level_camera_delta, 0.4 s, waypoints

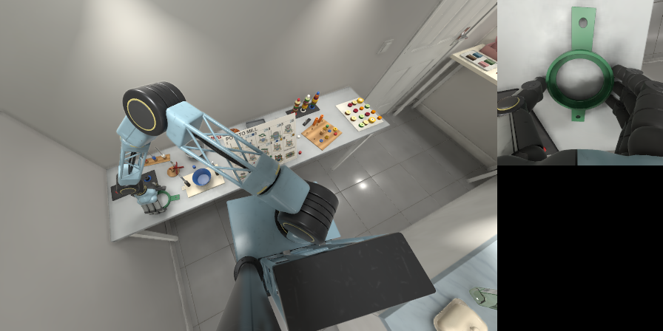R -524 955 260, 1 100 0, 21 0 -98, 113, tips 0 -70 176, 30 61 178, 0 67 178, -30 60 178. Base. Camera 983, 0 89 45, 100 0 0

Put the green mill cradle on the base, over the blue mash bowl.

R500426500500497500485t500510501i500495500m500489501r500497500 B500500500
